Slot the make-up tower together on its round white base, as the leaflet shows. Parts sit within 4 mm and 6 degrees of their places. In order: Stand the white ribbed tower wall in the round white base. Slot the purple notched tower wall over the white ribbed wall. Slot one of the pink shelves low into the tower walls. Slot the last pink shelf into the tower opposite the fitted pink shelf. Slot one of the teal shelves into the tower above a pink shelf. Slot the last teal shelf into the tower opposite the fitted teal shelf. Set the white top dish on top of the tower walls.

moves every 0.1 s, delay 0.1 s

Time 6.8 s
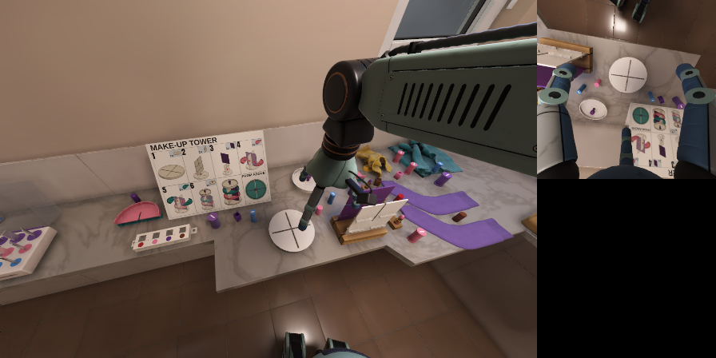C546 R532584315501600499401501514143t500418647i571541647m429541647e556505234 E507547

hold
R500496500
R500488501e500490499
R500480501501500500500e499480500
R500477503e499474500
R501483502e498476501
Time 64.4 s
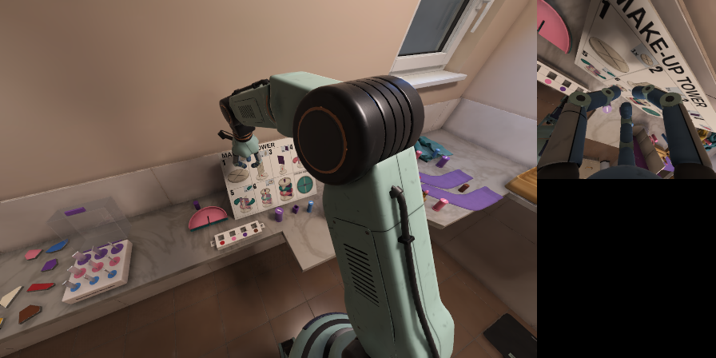C544 R483606387502596528582482555020t500482646i515509646m484509647e526523299 E486544

B494535513
B495535512
B495533512
B495531512
B495529511
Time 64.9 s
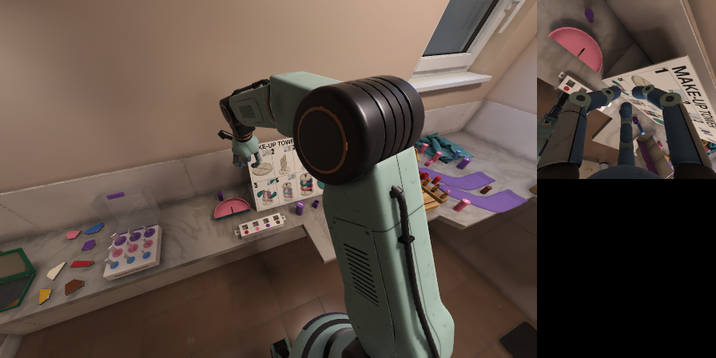C544 R483606387503596528582482555020t500482646i515509646m484509647e527523299 E486544

B496527510
B496526509
B497523508
B497521508
B497519507
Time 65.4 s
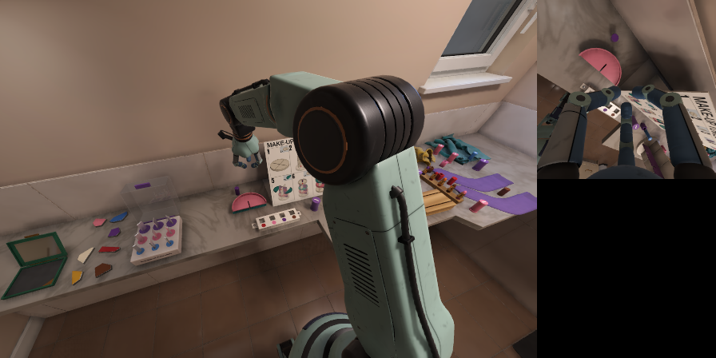C544 R483606387502596528582482555020t500482646i515509646m484509647e526523299 E486544

B497516506
B498513505
B499511504
B499509503
B499506502
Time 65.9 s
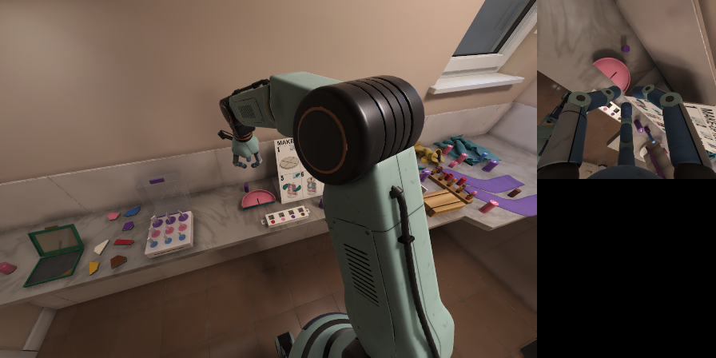C544 R483606387502596528582482555020t500482646i515509646m484509647e525523298 E486544

hold
hold
hold
hold
hold
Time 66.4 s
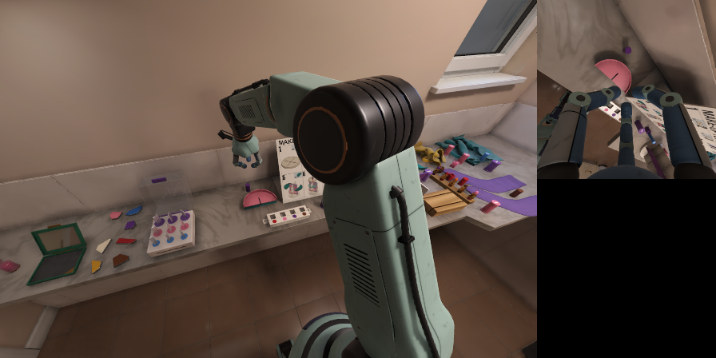C544 R483606387502596528582482555020t500482646i515509646m484509647e524523298 E486544

hold
hold
hold
R499507503500504500500
R497516505500509500500
R495525505500517500500
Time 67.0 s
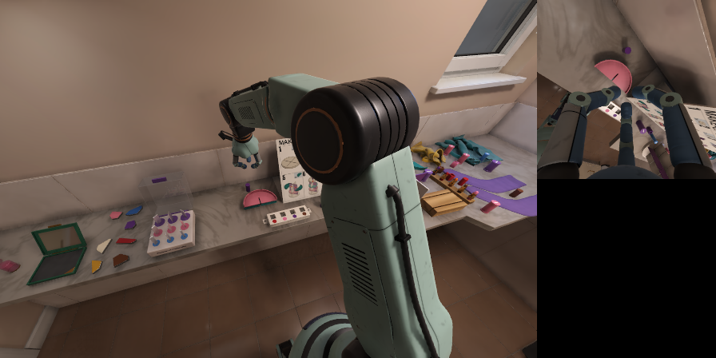C544 R483609388503596527584482551020t500482646i515509646m484509647e524523299 E486544

R495530503500526499500
R495534500500533499500
R496536498500538499500
R497536500500540499500
R496536503500540499500
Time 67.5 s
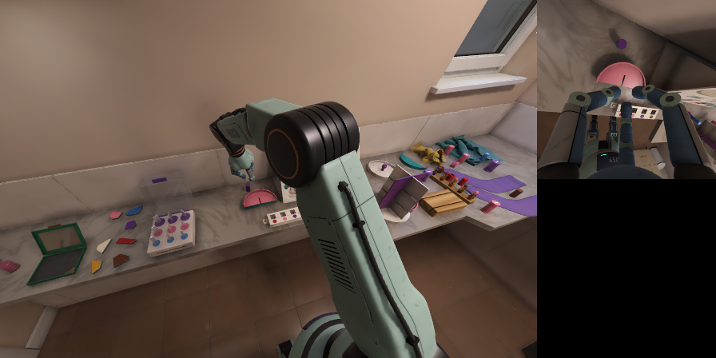C544 R481625388519596521598481498020t500482646i515509646m484509647e515533307 E486544

R496535507500537500500
R496534510500533500500
R497529511500524500500
R498524509500515500500
R499519505500507500500
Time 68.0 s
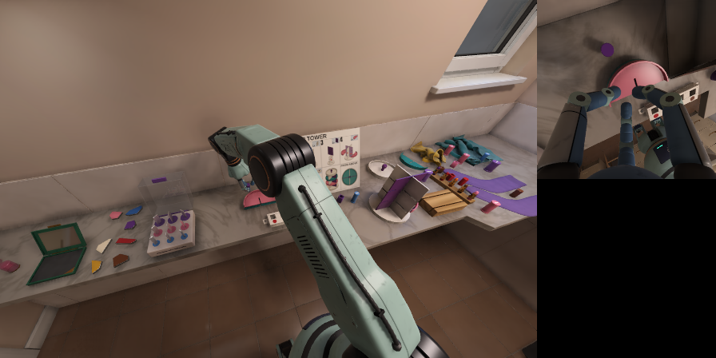C544 R479643392528596506581480445020t500482646i515509646m484509647e507552319 E486544

R499515502
R500509500500500500500
hold
R500500500
hold
hold
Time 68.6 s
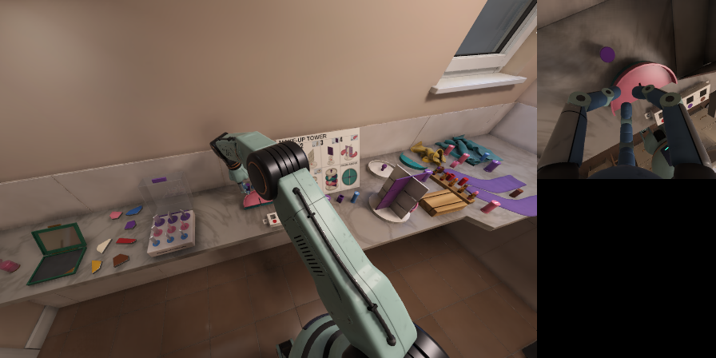C544 R479648393529596505579479442020t500482646i515509646m484509647e506558322 E486544

R497508499
R494516498
R494520498
R496519499
R499517499
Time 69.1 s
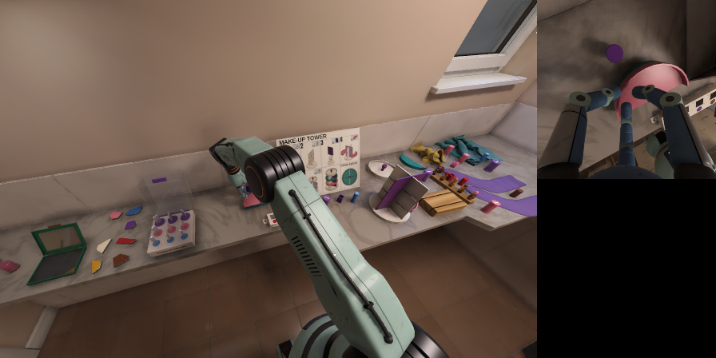C544 R477655393529596505579479442020t500482646i515509646m484509647e504561323 E486544

R500514499
R500508500
hold
R500503500500500499500
hold
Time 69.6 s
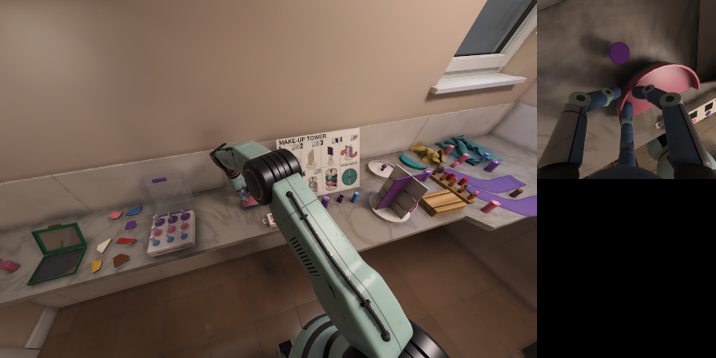C544 R476659392529596505579479442020t500482646i515509646m486509646e503564324 E486544

hold
R501502501m497499501
hold
Rm496499501
Rt500504500i496497500m501497501
Rm502498501
Rt500504500
Rt500504500i496498500m502497501
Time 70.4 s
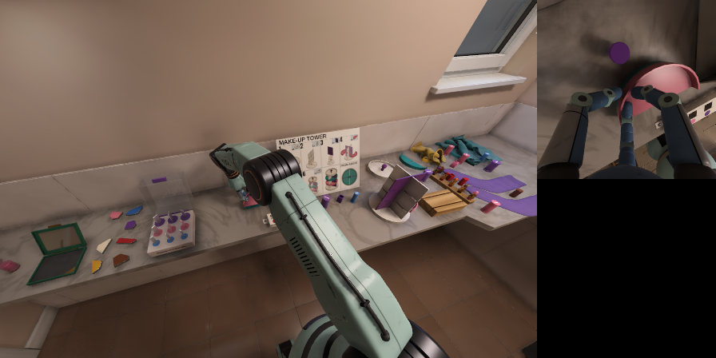C544 R476659392529595505579479442015t500485646i513507647m487508646e503564324 E486544

Rt500504500i496498500m502497501
Rt500505500i496498500m502497501
Rt500499500i495497500m502497501
Ri495497500m503497501
Ri495497499m503496500
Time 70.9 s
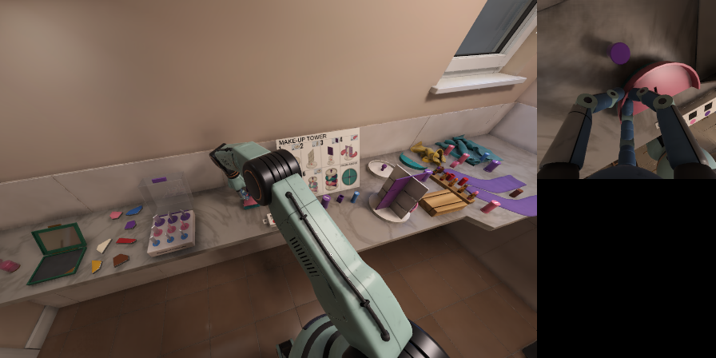C544 R476659393529595505579479442006t500488647i508505647m492506646e503564324 E486544

Rm503496500
Rt500511495i487492491m510493493
Rt500521488i475486480m521487482
R501501500t500528483i468482470m529482472
R501493500m528483474
